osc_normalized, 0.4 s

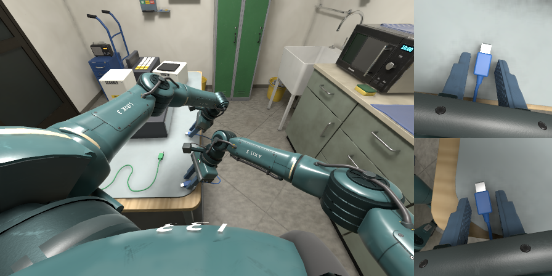R 319 240 33, -44 40 -81, 67 74 0, 32. L 542 377 30, -27 52 -81, 89 46 0, 32. Base. Head 30 45. Camera 100 41 539, 61 35 -71, 50 -87 0

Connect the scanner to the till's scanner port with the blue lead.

[0.000, -0.001, -0.002, 0.000, 0.000, 0.000, 0.69, 0.000, 0.000, 0.000, 0.000, 0.000, 0.000, 0.70, 0.000, 0.000, 0.000, 0.000, 0.000]
